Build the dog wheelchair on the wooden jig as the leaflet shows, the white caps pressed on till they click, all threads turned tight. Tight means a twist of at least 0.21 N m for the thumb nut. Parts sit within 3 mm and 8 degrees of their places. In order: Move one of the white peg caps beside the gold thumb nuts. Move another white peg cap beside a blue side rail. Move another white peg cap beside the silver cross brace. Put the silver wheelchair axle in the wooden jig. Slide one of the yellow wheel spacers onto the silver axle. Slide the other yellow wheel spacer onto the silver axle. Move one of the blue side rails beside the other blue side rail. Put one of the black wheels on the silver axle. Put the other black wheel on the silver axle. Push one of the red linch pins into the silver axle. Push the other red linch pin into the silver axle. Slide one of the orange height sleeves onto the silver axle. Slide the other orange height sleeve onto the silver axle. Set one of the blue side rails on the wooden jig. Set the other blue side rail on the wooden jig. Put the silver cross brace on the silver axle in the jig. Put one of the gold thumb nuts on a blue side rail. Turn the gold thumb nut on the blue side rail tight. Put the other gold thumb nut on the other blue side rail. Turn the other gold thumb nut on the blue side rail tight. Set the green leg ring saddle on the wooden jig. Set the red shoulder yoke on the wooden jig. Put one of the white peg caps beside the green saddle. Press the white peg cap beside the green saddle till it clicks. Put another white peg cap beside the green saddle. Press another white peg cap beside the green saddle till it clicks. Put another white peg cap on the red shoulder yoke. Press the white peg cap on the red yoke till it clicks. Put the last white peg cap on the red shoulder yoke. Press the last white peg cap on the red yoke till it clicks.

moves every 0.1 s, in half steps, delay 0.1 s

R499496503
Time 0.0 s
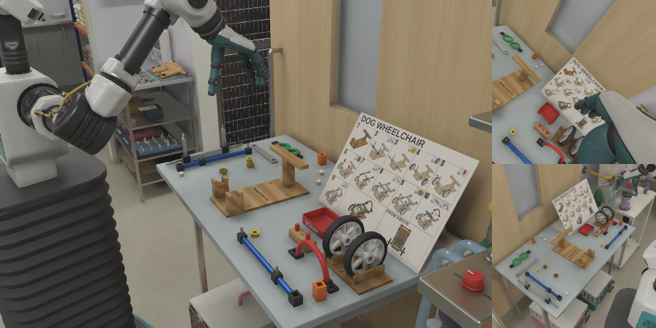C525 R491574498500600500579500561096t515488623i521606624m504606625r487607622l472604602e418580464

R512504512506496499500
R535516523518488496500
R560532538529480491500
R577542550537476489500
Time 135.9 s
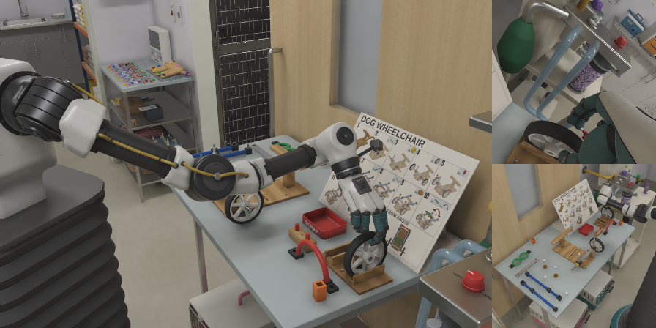C525 R563658473500600500544500410039t515520624i524573625m507573625r490540566l479539560e474615469

hold
Rt500506500i500495500m500495500
hold
R497496499500502500500t500506500i500495500m500495500
Rt500505500i500495500m500495500
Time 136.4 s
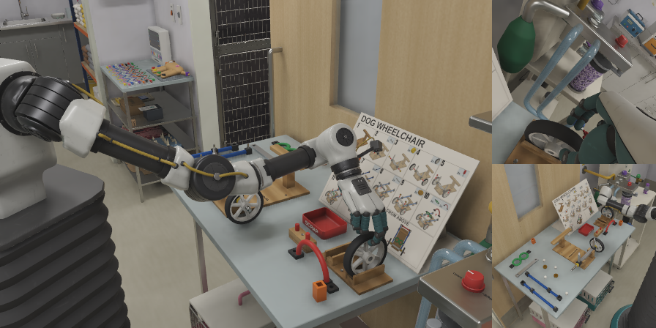C525 R562658473500600500544500410032t515523624i524570625m507570625r490540566l479539560e474615469

Rt500504500i500495500m500495500
Rt500504500i500495500m500495500
Rt500504500i500495500m500495500
Rt500504500i500495500m500495500
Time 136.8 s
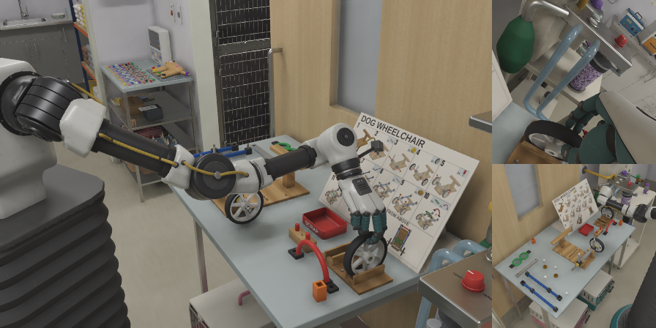C525 R563658473500600500543500410021t515528624i524564625m507564625r490540566l479539560e474615469

Rt500499500i500495500m500499500
Rt500504499i499498499m499498499
Rt501512496i499496498m499495497r500501498l500500498
Rt502520494i499494497m499492496r500500497l501500497
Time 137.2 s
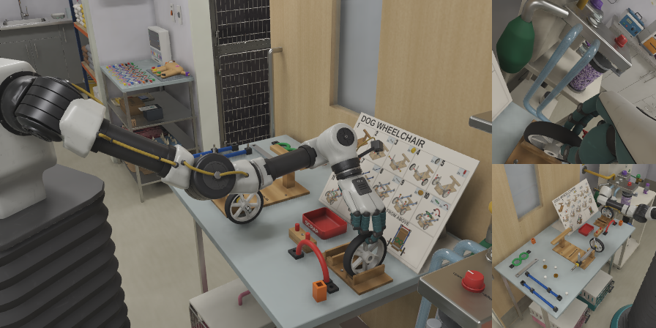C525 R563658473500600500543500410018t515528625i524561626m507562626r490540566l479539560e474615469

R495490498t502519494i499492498
R495484498i499492497m500491496r500500497l501500497
R496472497r500500497
R497462499r500500497l500500497
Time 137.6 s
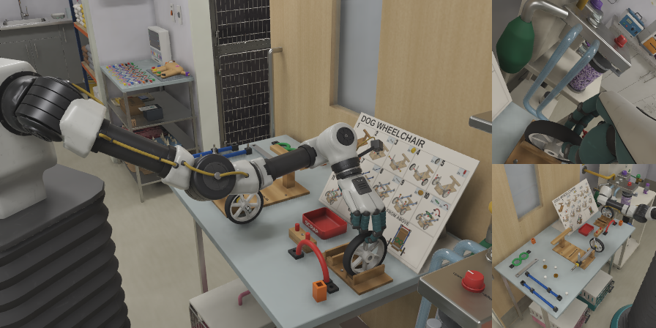C525 R563657473500600500543500410015t515531624i524561625m506561625r490540563l479539557e474615469

R497452499r500500497
R496452500
R496460500r500501497l500501498
hold
